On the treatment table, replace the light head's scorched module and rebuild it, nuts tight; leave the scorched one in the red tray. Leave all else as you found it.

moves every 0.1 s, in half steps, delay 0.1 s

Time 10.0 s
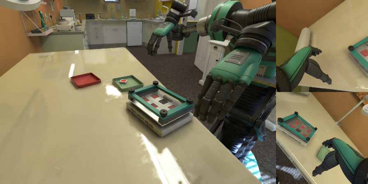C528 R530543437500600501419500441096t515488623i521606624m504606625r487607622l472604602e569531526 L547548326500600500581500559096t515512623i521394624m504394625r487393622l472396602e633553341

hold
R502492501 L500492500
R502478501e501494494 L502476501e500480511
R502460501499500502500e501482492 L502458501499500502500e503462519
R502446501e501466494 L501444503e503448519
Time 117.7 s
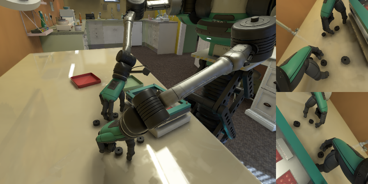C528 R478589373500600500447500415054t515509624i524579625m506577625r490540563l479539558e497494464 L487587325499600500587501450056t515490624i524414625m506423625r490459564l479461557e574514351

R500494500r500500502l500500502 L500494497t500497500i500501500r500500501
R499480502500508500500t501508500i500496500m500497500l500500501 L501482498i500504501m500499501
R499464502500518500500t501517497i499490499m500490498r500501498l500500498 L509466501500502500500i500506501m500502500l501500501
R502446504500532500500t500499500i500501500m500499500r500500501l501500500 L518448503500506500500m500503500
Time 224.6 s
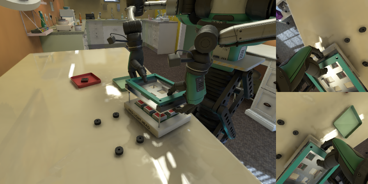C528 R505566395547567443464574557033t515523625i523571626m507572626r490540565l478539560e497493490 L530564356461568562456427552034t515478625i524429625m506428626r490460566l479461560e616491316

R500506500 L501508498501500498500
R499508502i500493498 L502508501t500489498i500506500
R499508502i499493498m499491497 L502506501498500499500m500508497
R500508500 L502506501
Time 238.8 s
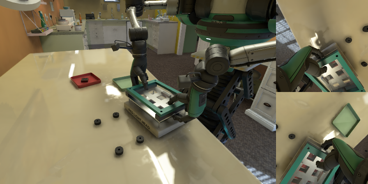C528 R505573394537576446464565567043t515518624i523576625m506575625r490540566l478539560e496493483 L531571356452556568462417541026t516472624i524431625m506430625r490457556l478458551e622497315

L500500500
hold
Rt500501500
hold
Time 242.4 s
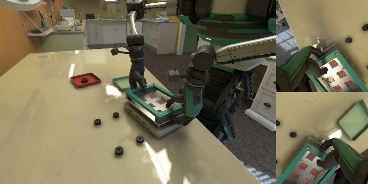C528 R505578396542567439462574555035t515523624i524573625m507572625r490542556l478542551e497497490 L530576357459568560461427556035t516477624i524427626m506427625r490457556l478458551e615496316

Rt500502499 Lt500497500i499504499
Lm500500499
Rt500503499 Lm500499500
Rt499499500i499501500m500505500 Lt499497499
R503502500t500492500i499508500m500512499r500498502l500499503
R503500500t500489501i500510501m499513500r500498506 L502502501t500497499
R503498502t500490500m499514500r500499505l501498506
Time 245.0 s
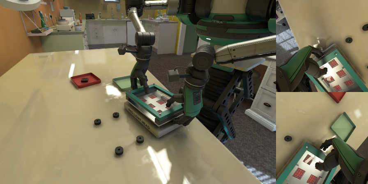C528 R505577397529586458451551571055t515512625i523581626m507582625r490540566l478539559e496493477 L530575357459568560461427556042t515480624i524423626m506423625r490458558l478459553e615496316

L500496500t500506500m500488500r500501505l500500503
L502496497495500497500t501502500i499498500m500489500r500500504l500500503
Rt499502499 L503498495487500491500r500500502l500500502
Rt499503499 L505498493478500487500m500493500r500500502
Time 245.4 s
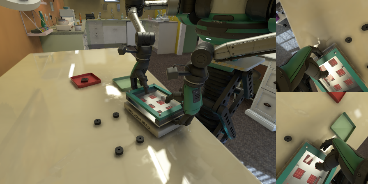C528 R505577397529586458451551571055t515512625i523581626m507582625r490540566l478539559e496493477 L530574357460571559459429558057t515488624i523416625m506415625r490459563l478460557e614495317

L503498495471500482500i500502500m501496500r500500502e450476516
Rt500502500 L501496496473500483500i501502500m501499500l501500501
L500494497480500486500m500506500r500500501
L501498498490500493500m500508500
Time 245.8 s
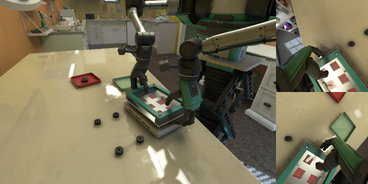C528 R505577397529586458451551571054t515513624i523581626m507582625r490540566l478539559e496493477 L531574356470584544452446569059t515488624i523418625m507410625r490459565l478460558e606491319

Li500501500m500508500l500501501
hold
hold
Rt500502501
hold
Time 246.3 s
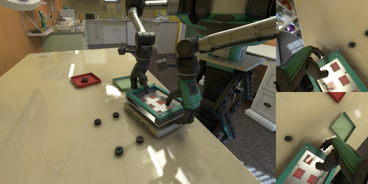C528 R505577397529586458451551571054t515513624i523581626m507582625r490540566l478539559e496493477 L531574356471586542451449571054t515488624i523419625m507419625r490459566l478461560e603490320

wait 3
R500498500t501499500i500502500m500502500 L500496500t500502500i500498500m500498500
R500492500 L500490500
R500482500t501498499m500501500 L500482500
R500474500 L502474501
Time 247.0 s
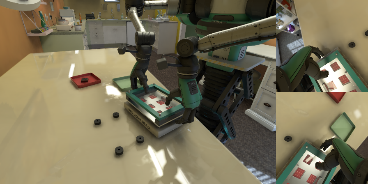C528 R505577397529586458451551571055t515512625i524582626m507583625r490540566l478539559e496493478 L531573356471586542451449571056t515489624i523417625m507418625r490459566l478461560e604490320

R499466502t500499500e500480503 L502466501
R499462504 L501460498
R499460504 L502460494
R498464503 L503466495
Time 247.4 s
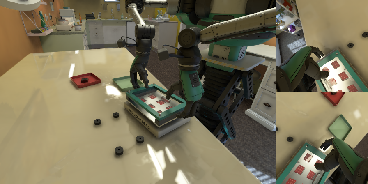C528 R504570398529586458451551571057t516511624i523583626m507583625r490540566l478539559e496489479 L532566356471586542451449571057t515489624i523417625m507417625r490459566l478461560e605487320

R497472505 L502474494
R498482503 L502484497
L501492498
L500496500
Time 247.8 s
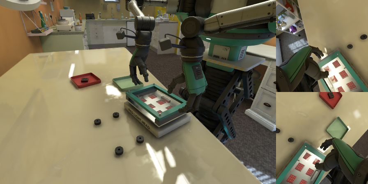C528 R504564399529586458451551571057t516511625i523583626m507583625r490540566l478539559e496487481 L532561355471586542451449571057t515489624i523417625m507417625r490459566l478461560e607485319

R500500500
hold
R500498500t499502500i500498500m500497500 Lt500497500i500503500m499502500
R500492500t499508500i500492500m500492500 Lt500491500i500509500m499508500
R498486499500496503500t500501500i500499500m500499500 Lt500497500i500502500m500501500
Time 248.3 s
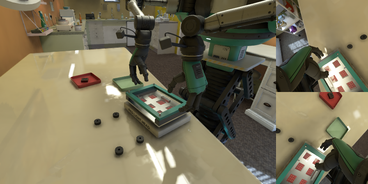C528 R504564399529586458451551571057t515511625i523583626m507582625r490540566l478539559e496487481 L532560355471586542451449571057t515489624i523417625m507417625r490459566l478461560e607485319

R493484493500486510500t501508499i500497499m500497499r500500499l501500499 L500494500498500499500t501489499i500505500m500504499r500500499l501500499
R488482486500474517500t500501500i500497500m500498500r499500500l501500500 L498488499497502500500t500498500i500503500m500503500r500501500l501500500
R480484476500458527500t500504500i500495500m500496500r499500500 L490484493493510503500t500497500i500505500
R471486468502442536500t500504500i500496500m500496501r500500501l500500501 L479482488487520505500t500498501i500504501m500504501r500500501
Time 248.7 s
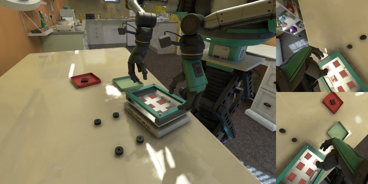C528 R502560397527588461440547565045t515518624i523578625m507578625r490540566l479539559e496485480 L532559354471586542451450571041t515480624i523424625m506423624r490460565l479461559e607484319

R462492456503424541500t500504500i500496500m500496500e503476471 L465484480480536508500t500501500i500500501m500501500
R454500451506408543500t500509498i500495499m500496499r501500499l500500499 L451486473471550509500t500490498i500504499m500504499r500499499l500500499
R451508448511400544500t500501500i500498500m500498500r500500499l501500500 L436494465465566512500t500499500i500501499m500502500r500499500l500499500
R453514448513398541500t500506499i500497500m500497500l500500499 L425502460460578511500t500494499i500505499m500503500r500500499
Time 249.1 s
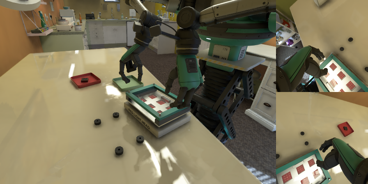C528 R494559389518596477405523522035t515522624i523572625m506573625r490540566l479539560e497480475 L525556350477591535474459588037t515478624i523427626m506426625r490460566l479461559e603481321

R456522452513402531500t500497501i500501501m500500501l500500501 L421508457458588507500t501488498i499508499m500506499r500500497l500500498e471488517
R459532457513410524500i500501500 L419514455461594504500t500502501i500499501m500500501r500501500l500501500
R463544462510422517500 L419518455466592500500r500500501
R469554468508434510500 L425524457470586498500m500497501
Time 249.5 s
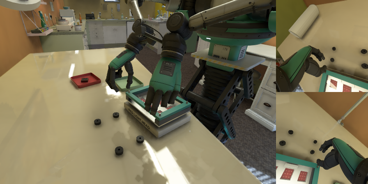C528 R484564379505600495411502454033t515523624i524571626m506571625r490540566l479539560e497480471 L509557340489598518535487593021t516469623i523434625m506431624r490460564l479461558e598479324

R476558476504448505500 L434530461475578497500
R481558482500460503500e500526483 L444540465482570497500t500502500
R485550487497470500500e500522486 L453548472490558498500
R488540489497478500500e500526493 L462554478494546498500
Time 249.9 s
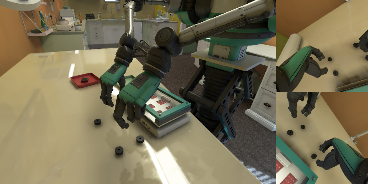C528 R478576374500600501437501422035t515522625i524572625m506572626r490540566l479539560e497485467 L495564330499600503581499559034t515478625i523428626m506428625r490460566l479461559e593484326

R493524493497486500500e500526497 L469554481497536500500
R495516497500492500500e500522500 L478554487500528503500
R498506499500496500500 L482546490500522503500
L487538491500516503500
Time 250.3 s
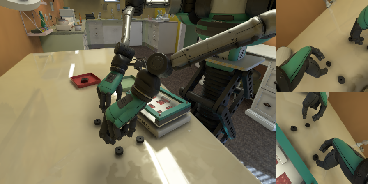C528 R476582372500600500447500415035t515522625i524572625m506572626r490540566l479539560e497490466 L488575326501600500594499534035t515478625i523428626m506428625r490460566l479461559e588492329

R500500500 L490524493500510503500
R500500500 L495514497500506500500
L498506499500504500500
hold
